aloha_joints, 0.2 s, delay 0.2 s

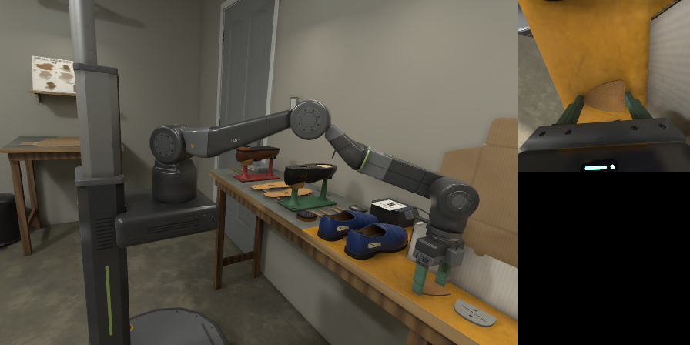R joints 51 82 22 0 76 -132, 490 -627 12, 0 0 -100, 99 -14 0, 76. Torso joints 500. Base. Camera -184 -858 394, 54 81 -24, 84 -54 8
[0.883, 1.424, 0.390, 0.001, 1.327, -2.312, 0.69, 0.500, 0.000, 0.000, 0.000]

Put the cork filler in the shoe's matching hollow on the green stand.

[0.880, 1.369, 0.413, 0.004, 1.357, -2.265, 0.67, 0.500, 0.000, 0.000, 0.000]
